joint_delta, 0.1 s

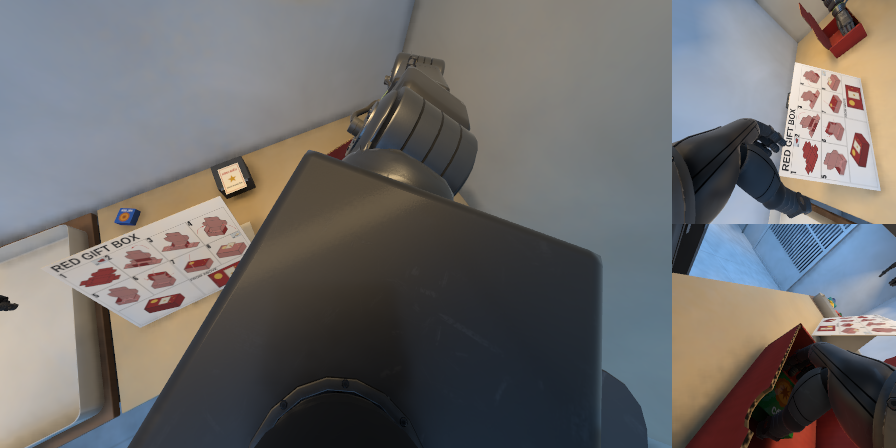R joints 20 70 -111 91 -113 -31 140, 158 -330 810, 16 -1 -99, 46 88 7, 67, tips 13 -1 105, 18 79 105, 4 79 105, -11 80 102, -23 80 90. L joints 55 38 -42 77 85 -77 -67, 601 200 1152, 24 2 -97, -6 100 1, 67, tips 13 1 104, 18 -79 105, 3 -79 105, -11 -80 102, -23 -79 90. Torso joints 932. Base. Head -66 68. Camera 76 -53 1576, 15 -34 -93, -91 -40 0

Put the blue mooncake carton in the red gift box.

R517595511623508540461499t500500500i500500500m500500500r500500500l500500500 L500500500501500500500501t500500500i500500500m500500500r500500500l500500500 B500500500 E500500
